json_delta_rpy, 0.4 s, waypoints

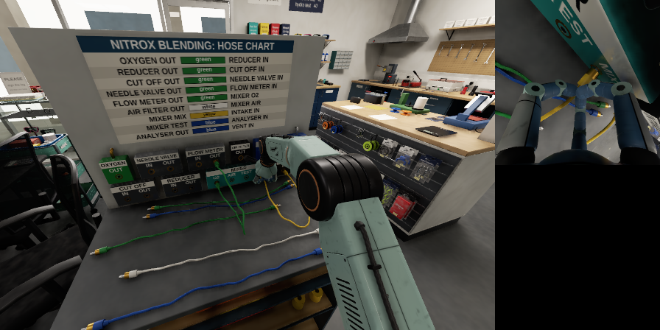R 689 -88 65, 41 -10 -91, 27 -94 22, 0, tips 0 -8 134, 7 3 128, -4 8 135. Base. Head -17 32. Camera 66 183 562, 81 -25 -52, -30 -95 0

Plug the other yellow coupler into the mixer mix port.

{"arm": {"position": {"x": 11.8, "y": -0.1, "z": -0.7}, "rotation": {"roll": 0.0, "pitch": -0.3, "yaw": 0.0}, "grip": 0.10, "thumb": {"thumb_x": 0.0, "thumb_y": 19.6, "thumb_z": -17.4}, "index": {"index_x": -15.2, "index_y": -7.8, "index_z": -14.3}, "middle": {"middle_x": 24.1, "middle_y": -20.0, "middle_z": -29.9}}, "base": {"forward": 0.2, "left": 0.1, "turn_left": 0.0}, "head": {"pan": 0.7, "tilt": 0.3}}
